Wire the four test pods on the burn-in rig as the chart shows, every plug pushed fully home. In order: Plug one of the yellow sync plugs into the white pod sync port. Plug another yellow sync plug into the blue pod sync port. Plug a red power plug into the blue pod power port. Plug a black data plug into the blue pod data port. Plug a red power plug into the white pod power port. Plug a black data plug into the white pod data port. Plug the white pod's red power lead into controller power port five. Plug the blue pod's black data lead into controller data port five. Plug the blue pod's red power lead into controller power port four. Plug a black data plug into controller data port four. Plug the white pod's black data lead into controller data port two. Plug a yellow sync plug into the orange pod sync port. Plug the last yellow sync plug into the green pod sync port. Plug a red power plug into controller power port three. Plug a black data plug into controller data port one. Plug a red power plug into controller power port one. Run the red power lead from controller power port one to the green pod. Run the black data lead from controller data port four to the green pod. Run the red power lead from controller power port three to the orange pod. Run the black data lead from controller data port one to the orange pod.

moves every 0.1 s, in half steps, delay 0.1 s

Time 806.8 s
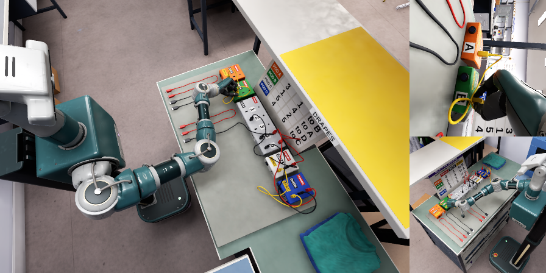C567 R528712395579559483528490596000t508539623i516558626m507545563r490543556l478542551e489666299

hold
R505520488
R505522488
R505524488
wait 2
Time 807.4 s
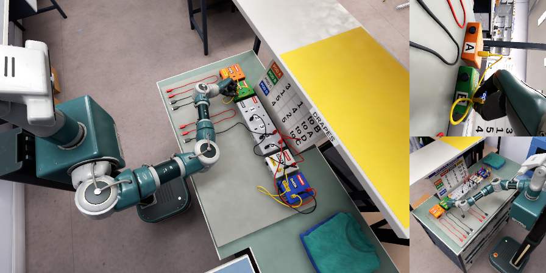C567 R528712395579559483528490596000t507539623i516558626m507545563r490543556l478542551e489667299

hold
R502510495t511528487i507466483m500500501l500500501
R498500501t510516494i504479491m500498503r500500503
R498498501t508498501i501498498m500497507r500497505l501499504
R498500501t506492501i498505499m499499509r500498505l501498505
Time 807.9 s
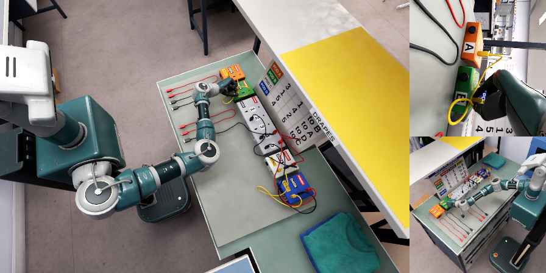C567 R528712395578560482529491595000t510538623i518558626m507543565r490543558l478542552e489666299

Rt506492501i498505499m499501507
R496500500t504493501i498504500r500500502
Rm500501502r500500502l500500502
Ri499500500m500500501r500500502
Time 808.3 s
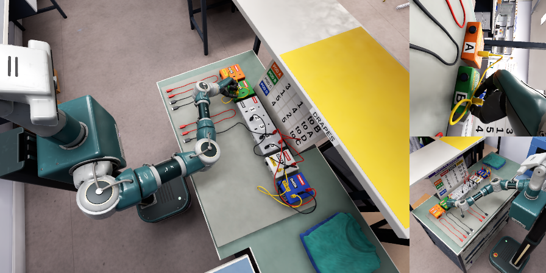C567 R528712395578560481529492595008t515531624i515563625m506544573r490541563l478540557e489666299

Rr500500502l500500502
Rt502500500i500499500r500500502l501499502
Rt501506499i501494499m500500499r500500501l501499501
Rt502512497i502490497m500500497r500500497l501500498
Rt502514496i502488496r500500497
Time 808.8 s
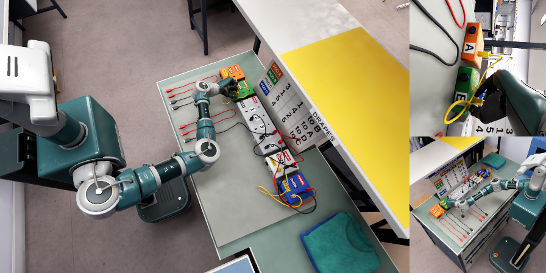C567 R528712395578560481529492595007t515531624i515562625m506543574r490541565l479539559e489666300

Rt501508498i501493498m500500497r500500497l501500497
Rt500498501i499503501m500500497r500500497l501500498
Rt500497501r500500498l500500498
R494496501
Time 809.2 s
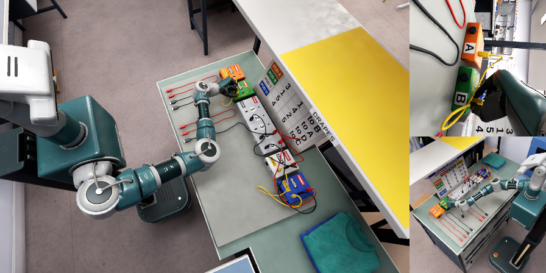C567 R527712395578560482529492595001t515535623i516559625m506544570r490540562l479539556e489666299

R489492501t501498500i500502500m500500502r500500502l500500502
R481482499501500502500t501496500i500504500r500499503l500500504e506490499
R472474495502498504500t500498500i499503500m500500502r500499503e511488492
R470460478501494511500t500497501i499503501m500500502r500500502e524484469
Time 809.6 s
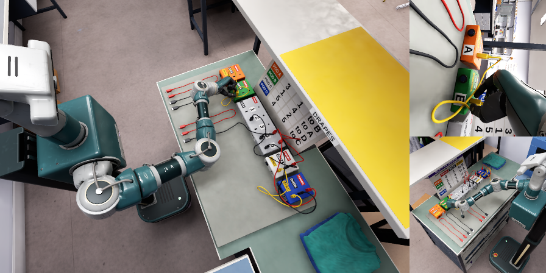C567 R525711396578560482529492595006t515532624i516562625m506544571r490540563l479539557e489665299

R469450455503492519500m500500502r500500502l500500501e536482441
R476440431504488528500i500501500m500500502
R479438411506484536500m500500502r500501501
R483440398506482540500
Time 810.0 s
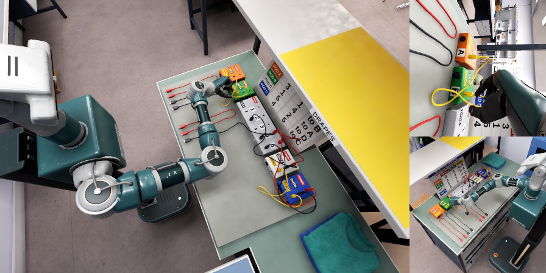C567 R519702388570570488524493597011t515529625i515565626m506544573r490539565l479539559e496662289

R482454391505480543500
R481468390503480546500e520472366
R481482390501480547500e508472368
R481490390499480548500
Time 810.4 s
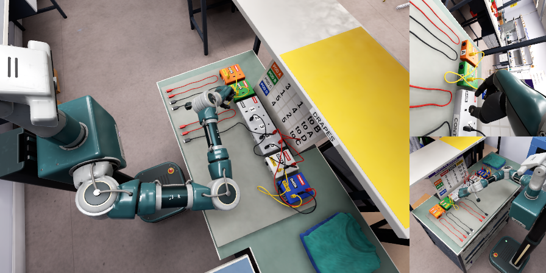C567 R515693367548588499512495599011t515529625i515565625m506544574r490540566l479539559e503657262

R480498388500478550500
R482502387498478551500
R482504387497480549500
R483508389495480549500
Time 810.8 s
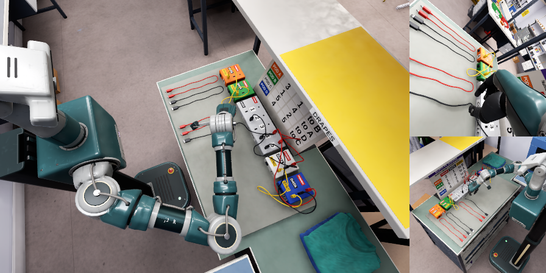C567 R510693343515599503499497600011t515528625i515565625m506544574r490540566l479539559e500653236

R483512389493480549500
R483514393491480550500
R483518393490482549500
R484524399490482544500
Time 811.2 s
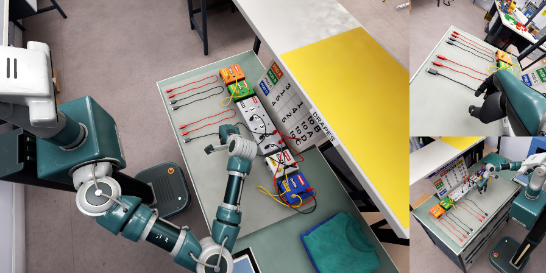C567 R506695320481598498486499599011t515528625i515565625m506544574r490540566l479539559e493653221

R485528406491484542500
R486532416489484538500
R487536423489486534500
R488538432489488531500e494506494
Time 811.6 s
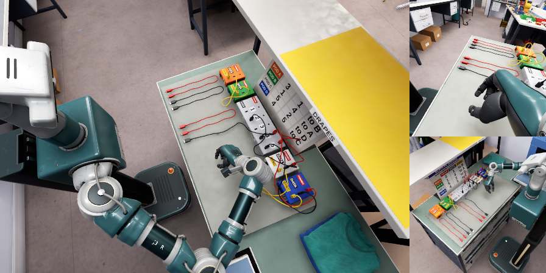C567 R502700300454588489474499597011t515528625i515565625m506544574r490540566l479539559e489655215

R489534438489488526500
R490526453491490521500
R492518468494494515500
R496508484
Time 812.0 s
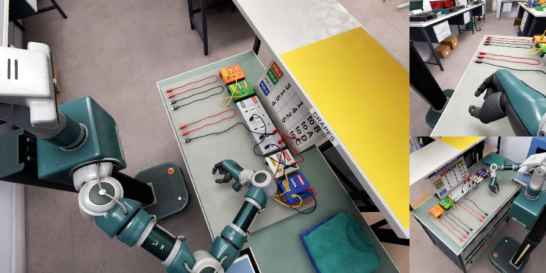C567 R499706287439577479467500594011t515528625i515565625m506544574r490540566l479539559e488656214

R497502495
R497500499498498501500
hold
hold
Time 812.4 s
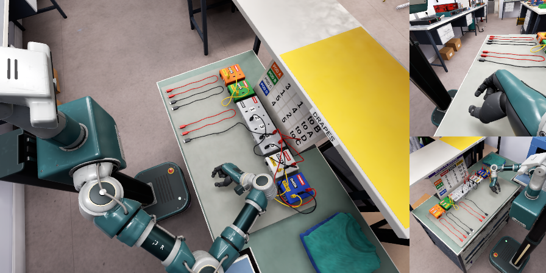C567 R499708284437574477465500594011t515528625i515565625m506544574r490540566l479539559e488657214

hold
hold
R496500502
R497500504
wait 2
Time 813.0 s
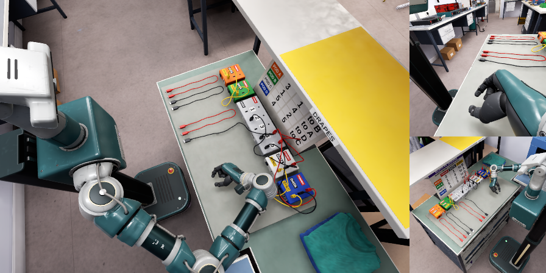C567 R499708285437574477465500594011t515528625i515565625m506544574r490540566l479539559e488657214

hold
B500501500
B500508500
B501520500
B501534499
B501546499
